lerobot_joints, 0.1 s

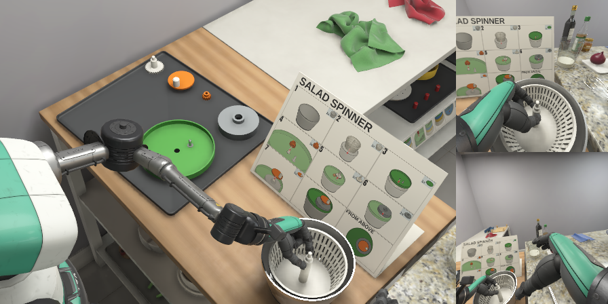R joints 21 62 26 119 -94 65 -136, 481 -305 1242, 38 69 -62, 92 -20 34, 96, tips 15 -12 123, 21 106 124, 4 106 125, -13 107 122, -28 104 102. L joints 76 20 -79 97 26 -73 117, 578 -79 979, 29 -52 -81, -89 -45 -3, 7, tips 17 -30 124, 16 -58 125, 7 -45 63, -10 -43 56, -22 -42 51. Torso joints 270. Base. Camera 149 -546 2035, 30 58 -76, 90 -44 1
{"right_j1.pos": 20.8, "right_j2.pos": 61.6, "right_j3.pos": 25.6, "right_j4.pos": 118.9, "right_j5.pos": -94.1, "right_j6.pos": 65.4, "right_j7.pos": -136.1, "right_grip.pos": 100, "right_thumb_x.pos": 14.9, "right_thumb_y.pos": -12.0, "right_thumb_z.pos": 123.1, "right_index_x.pos": 21.1, "right_index_y.pos": 105.6, "right_index_z.pos": 124.2, "right_middle_x.pos": 3.9, "right_middle_y.pos": 106.3, "right_middle_z.pos": 125.3, "right_ring_x.pos": -12.5, "right_ring_y.pos": 106.7, "right_ring_z.pos": 121.6, "right_little_x.pos": -28.1, "right_little_y.pos": 104.4, "right_little_z.pos": 102.2, "left_j1.pos": 76.1, "left_j2.pos": 20.0, "left_j3.pos": -79.3, "left_j4.pos": 96.9, "left_j5.pos": 25.5, "left_j6.pos": -73.5, "left_j7.pos": 117.5, "left_grip.pos": 7, "left_thumb_x.pos": 16.7, "left_thumb_y.pos": -29.7, "left_thumb_z.pos": 124.5, "left_index_x.pos": 15.8, "left_index_y.pos": -58.3, "left_index_z.pos": 125.2, "left_middle_x.pos": 6.8, "left_middle_y.pos": -45.0, "left_middle_z.pos": 62.5, "left_ring_x.pos": -10.5, "left_ring_y.pos": -42.5, "left_ring_z.pos": 56.2, "left_little_x.pos": -21.8, "left_little_y.pos": -41.7, "left_little_z.pos": 50.8, "t1.pos": 269.8, "forward.pos": 0.0, "left.pos": 0.0, "turn_left.pos": 0.0}

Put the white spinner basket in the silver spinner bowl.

{"right_j1.pos": 20.8, "right_j2.pos": 61.6, "right_j3.pos": 25.6, "right_j4.pos": 118.8, "right_j5.pos": -94.1, "right_j6.pos": 65.3, "right_j7.pos": -136.1, "right_grip.pos": 100, "right_thumb_x.pos": 14.9, "right_thumb_y.pos": -12.0, "right_thumb_z.pos": 123.1, "right_index_x.pos": 21.1, "right_index_y.pos": 105.6, "right_index_z.pos": 124.3, "right_middle_x.pos": 3.9, "right_middle_y.pos": 106.3, "right_middle_z.pos": 125.3, "right_ring_x.pos": -12.6, "right_ring_y.pos": 106.7, "right_ring_z.pos": 121.6, "right_little_x.pos": -28.1, "right_little_y.pos": 104.3, "right_little_z.pos": 102.2, "left_j1.pos": 76.1, "left_j2.pos": 20.0, "left_j3.pos": -79.3, "left_j4.pos": 96.8, "left_j5.pos": 25.6, "left_j6.pos": -73.4, "left_j7.pos": 117.4, "left_grip.pos": 9, "left_thumb_x.pos": 16.6, "left_thumb_y.pos": -28.3, "left_thumb_z.pos": 124.6, "left_index_x.pos": 15.7, "left_index_y.pos": -59.7, "left_index_z.pos": 125.4, "left_middle_x.pos": 6.8, "left_middle_y.pos": -45.1, "left_middle_z.pos": 62.5, "left_ring_x.pos": -9.8, "left_ring_y.pos": -42.3, "left_ring_z.pos": 56.1, "left_little_x.pos": -21.1, "left_little_y.pos": -40.9, "left_little_z.pos": 51.5, "t1.pos": 269.8, "forward.pos": 0.0, "left.pos": 0.0, "turn_left.pos": 0.0}
